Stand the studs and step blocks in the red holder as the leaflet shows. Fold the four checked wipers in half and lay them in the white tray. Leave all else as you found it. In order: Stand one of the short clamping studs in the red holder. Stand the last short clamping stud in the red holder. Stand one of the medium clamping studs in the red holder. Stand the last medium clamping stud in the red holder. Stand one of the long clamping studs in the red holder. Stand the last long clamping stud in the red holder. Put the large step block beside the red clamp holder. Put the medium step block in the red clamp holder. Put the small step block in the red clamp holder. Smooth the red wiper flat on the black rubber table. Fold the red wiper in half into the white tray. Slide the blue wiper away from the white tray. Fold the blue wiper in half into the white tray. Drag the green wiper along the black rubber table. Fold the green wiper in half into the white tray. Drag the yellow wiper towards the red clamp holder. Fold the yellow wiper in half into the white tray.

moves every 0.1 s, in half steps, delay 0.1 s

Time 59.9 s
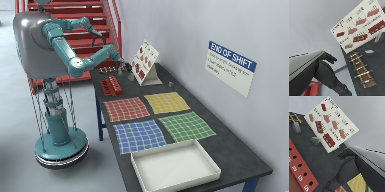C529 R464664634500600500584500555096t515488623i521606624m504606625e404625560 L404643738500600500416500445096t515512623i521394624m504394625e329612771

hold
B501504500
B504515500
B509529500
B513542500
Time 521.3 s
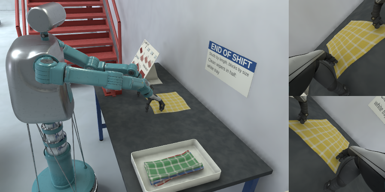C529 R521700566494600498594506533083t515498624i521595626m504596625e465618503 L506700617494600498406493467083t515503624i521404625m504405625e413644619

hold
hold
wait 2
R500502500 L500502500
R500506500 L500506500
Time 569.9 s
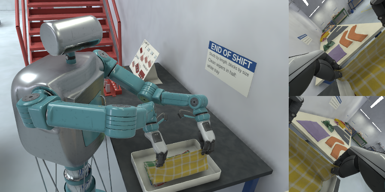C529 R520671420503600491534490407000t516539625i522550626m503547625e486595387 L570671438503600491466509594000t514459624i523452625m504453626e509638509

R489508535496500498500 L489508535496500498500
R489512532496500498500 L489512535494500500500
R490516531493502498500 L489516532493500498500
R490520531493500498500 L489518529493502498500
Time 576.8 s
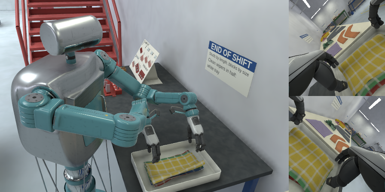C529 R514677439504599490534489407060t515510624i521584625m504584626e487614401 L564677457504599489466511593060t515491624i521416625m504416625e502650528

R500466500507500505500t500494500i500506500m500506500e502476485 L501464499507500502500t500506500i500494500m500494500
R500466500508500503500t500497500i500503500m500503500e502470485 L500466497507500502500t500504500i500497500m500497500
R501464499507500502500t501493500i500507500m500507500e502460487 L500464497507500502500t500507500i500494500m500494500
R500464497506500503500t501496500i500503500m500503500e500452492 L501464499507500505500t500504500i500497500m500496500
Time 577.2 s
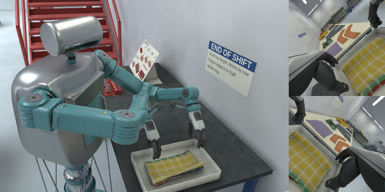C529 R514670439502600495534495406071t515504624i522590625m504590626e488608398 L564670457502600495466505594071t515496624i521410625m504410625e505646527

R500466497506500503500t500494500i500505500m500505500e499450490 L500466500507500505500t500505500i500495500m500495500
R500472500506500503500e499456496 L500472500506500503500
R500482500504500502500e499468496 L499482499
R500488500e499480499 L500488500503500500500
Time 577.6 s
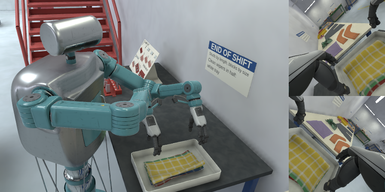C529 R514663439500600499534499406083t515498624i522595625m504595626e488599396 L564664457500600499466501594082t515502624i521405625m504405625e509642525

Re499490499
hold
hold
hold
R500508503t500503500i499497500m500498500
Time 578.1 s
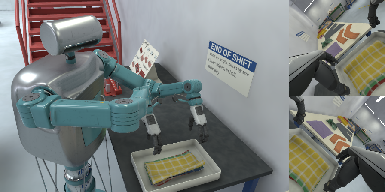C529 R514662439500600500534500406083t515497624i522595625m504595626e488596396 L564663457500600500466500594082t515502624i521404625m504405625e509641525

R500518506m500499500e502502511
R498534507496500498500t501509501i500494501m500497500e504520516
R498544510494500497500t500504500i500496500m500496500e504544516
R497554511493500498500t500504500i500495500m500496500e502562520
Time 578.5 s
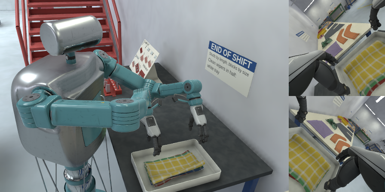C529 R514666440501600499534499406077t515501625i521592625m504594626e488598398 L564663457500600500466500594082t515502624i521404625m504405625e509641525

R498556513493500498500t500502500m500495500e499566520
R497556514494500497500t500503500i500496500m500495500e496564522
R497556514494500497500t500503500i500495500m500495500e493562522
R495556513494500497500t500503500i500495500m500495500e491562522
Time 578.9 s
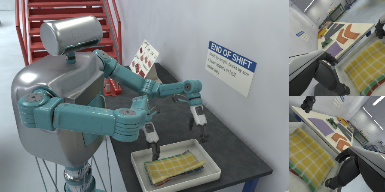C529 R513678442502600494534494406067t515505625i521587625m504588626e488611402 L564663457500600500466500594082t515502624i521404625m504405625e509641525

R495554513494500497500t500503500m500495500e488560522
R497546508494500497500t500503500e486554518
R498538507t500503500e487546512
R500530503t500501500i500498500e490534507
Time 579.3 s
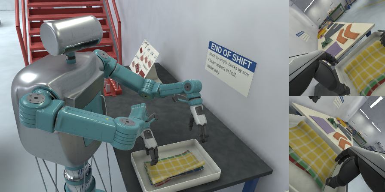C529 R512689444504599490534489407059t515509625i521582625m504582626e486623407 L564663457500600500466500594082t515502624i521404625m504405625e509641525

R500522500t500506499i500495499m500497499e491524502
R500518500t500500499i500499500m500500499e493520501
R500518500t500501500i500502500m500501500e493520501
R500514500e494516500
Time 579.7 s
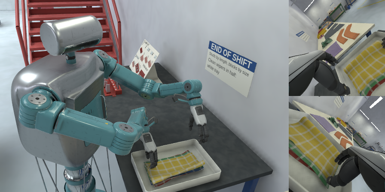C529 R512694445504599489534489407052t515513624i521579625m504580625e484629407 L564663457500600500466500594082t515502624i521404625m504405625e509641525

R501508499e496510501
R499504499
hold
R500500500
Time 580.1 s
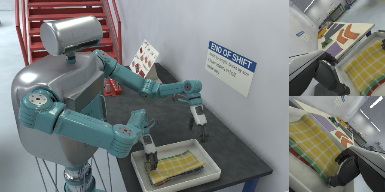C529 R512696445504599489534489407055t515512624i521582625m504582625e483632407 L564662457500600500466500594082t515502624i521404625m504405625e509641525

hold
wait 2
R500502500
hold
R500504500
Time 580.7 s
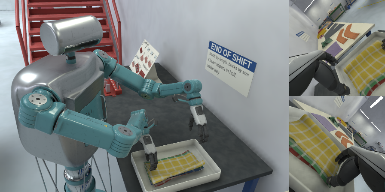C529 R512696445504599489534489407055t515512625i521582625m504582625e483632407 L564663457500600500466500594082t515502624i521404625m504405625e509641525

hold
R500504500
hold
R500502500
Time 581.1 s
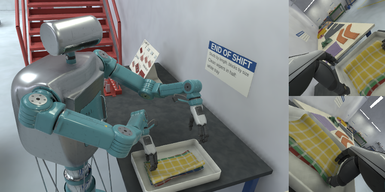C529 R512697445504599489534489407055t515512625i521582625m504582625e482632408 L564663457500600500466500594082t515502624i521404625m504405625e509641525

R500502500
R500504500
hold
R500502500
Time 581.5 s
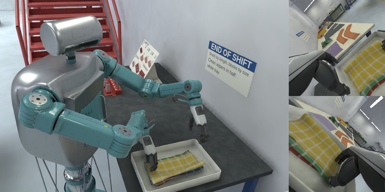C529 R512697445504599489534489407055t515512625i521582625m504582625e482632408 L564663457500600500466500594082t515502624i521404625m504405625e509641525

R500502500t500498500i500501500m500501500
R500504497
Rt500497500i500503500m500503500
R502502496
R502502496t500497500i500503500m500503500
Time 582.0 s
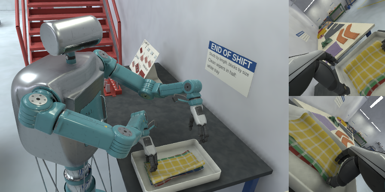C529 R513698444504599489534489407058t515510625i521583625m504583625e482633407 L564663457500600500466500594082t515502624i521404625m504405625e509641525

R502504496
R500504497t500496500i500503500m500503500
R500504497t500497500
R502502496t500496500i500504500m500504500
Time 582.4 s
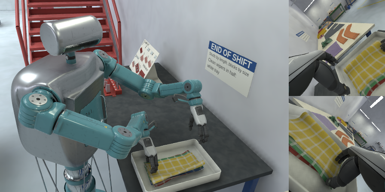C529 R513699443504599489534489407064t515507625i521586625m504586625e482633407 L564663457500600500466500594082t515502624i521404625m504405625e509641525

R502502496
R502502496t500497500i500503500m500503500
R502504496
R502504496t500497500i500503500m500503500
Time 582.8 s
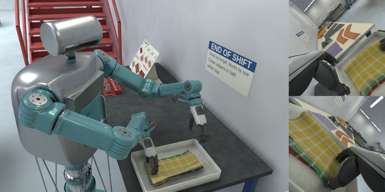C529 R513699443504599489534489407072t515504625i521590625m504590625e482633406 L564663457500600500466500594082t515502624i521404625m504405625e509641525

R502502496
R502502496t500497500i500502500m501503500
R502504496t500497500m501503500
Ri500501500
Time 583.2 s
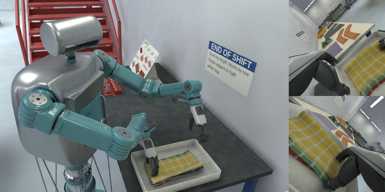C529 R513700442504599489534489407077t515501625i521593625m504592625e482633406 L564663457500600500466500594082t515502624i521404625m504405625e509641525

R500502497t501498500m500502500
Rm500502500
R500502500
hold
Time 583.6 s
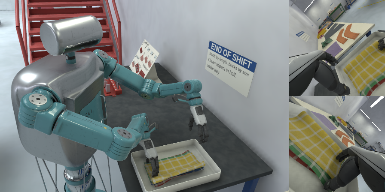C529 R514700441504599490534489407080t515499625i521594625m504595625e482633405 L564663457500600500466500594082t515502624i521404625m504405625e509641525

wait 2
R500498500t501499499m499500500
R499494501e497506500
R499486501
R499480501t500501500m500499500
R501474501e509482498
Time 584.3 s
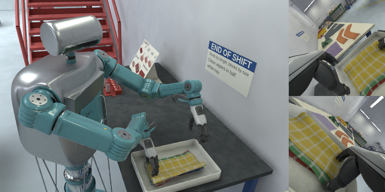C529 R513698442504599489534489407081t516499624i521594625m504595625e482633405 L564663457500600500466500594082t515502624i521404625m504405625e509641525

R500472500t499500501i500501500m501500500e513472499
R499466499e514464495
R499460499501500501500e515458492
R497450497504502502500e515452486
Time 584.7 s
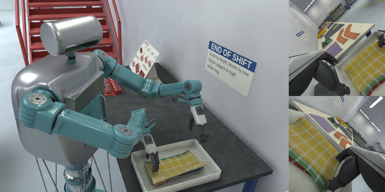C529 R513692442504599489534489407081t515499624i521594625m504594625e484628404 L564663457500600500466500594082t515502624i521404625m504405625e509641525

R496444498506500503500i500501500m500501500e514448482
R494442497506500503500e511448482
R494442497506500503500t500499500e509448483
R494440497506500503500e508450485
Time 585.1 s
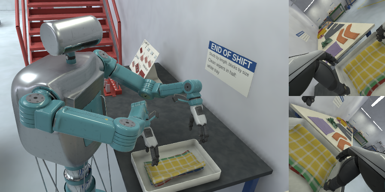C529 R512679441503600493534493406082t515499625i521595625m504595625e487615400 L564663457500600500466500594082t515502624i521404625m504405625e509641525

R496442498506500503500e505452485
R497444497506500503500e503452486
R497448497506500503500e502450487
R497460497e500458492
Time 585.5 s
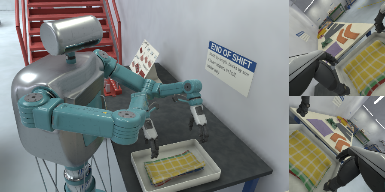C529 R511669441501600497534497406083t515498625i521595625m504595625e488607398 L564663457500600500466500594082t515502624i521404625m504405625e509641525

R497474497501502501500e500468497
R499488499
hold
hold
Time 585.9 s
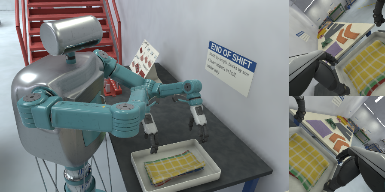C529 R511663440500600499533499406083t515498625i521595625m504595625e488601396 L564663457500600500466500594082t515502624i521404625m504405625e509641525

hold
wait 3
R500502500
hold
hold
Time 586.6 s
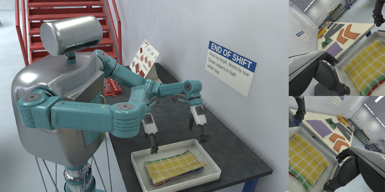C529 R511663440500600499533499406083t515498625i521595625m504595625e488601396 L564663457500600500466500594082t515502624i521404625m504405625e509641525

hold
B497500500
B488500500
B475500500
B463500500
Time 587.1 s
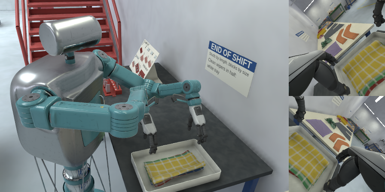C529 R508663441500600499533499406083t515498625i521595625m504595625e486601397 L561663458500600500466499594082t515502624i521404625m504405625e507641525

B452500500
B444500500
B439500500
B437500500
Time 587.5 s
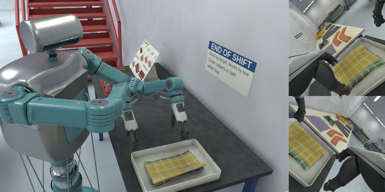C529 R487663447500600499533499406083t515498625i521595625m504595625e467601402 L540663463500600500466500594082t515502624i521404625m504405625e488641530

B437500500
B441500500
B447500500
B455500500
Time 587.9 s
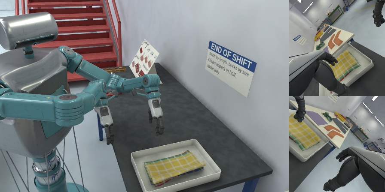C529 R458663455500600499533499406083t515498625i521595625m504595625e435601411 L511662471500600500466500594082t515502624i521404625m504405625e457641539

B466500500
B478500500
hold
hold
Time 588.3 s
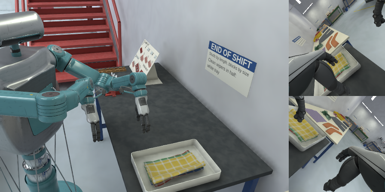C529 R447663457500600499533499406083t515498625i521595625m504595625e426601413 L500662474500600500466500594082t515502624i521404625m504405625e447641541

hold
L501500499
hold
hold
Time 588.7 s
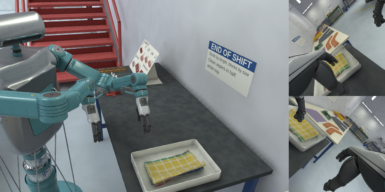C529 R449663457500600499533499406083t515498625i521595625m504595625e426601413 L502663474500600500466500594082t515502624i521404625m504405625e447641541

hold
hold
hold
hold
hold
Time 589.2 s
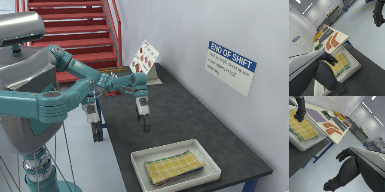C529 R448663457500600499533499406083t515498625i521595625m504595625e426601413 L501663474500600500466500594082t515502624i521404625m504405625e447641541

hold
hold
hold
hold
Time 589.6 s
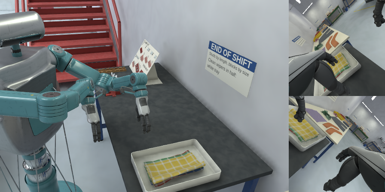C529 R448663457500600499533499406083t515498625i521595625m504595625e426601413 L501663474500600500466500594082t515502624i521404625m504405625e447641541

hold
hold
hold
hold
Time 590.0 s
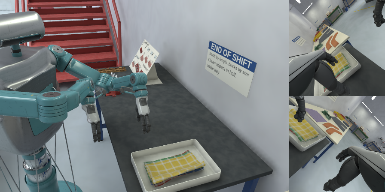C529 R448663457500600499533499406083t515498625i521595625m504595625e426601413 L501663474500600500466500594082t515502624i521404625m504405625e447641541

done
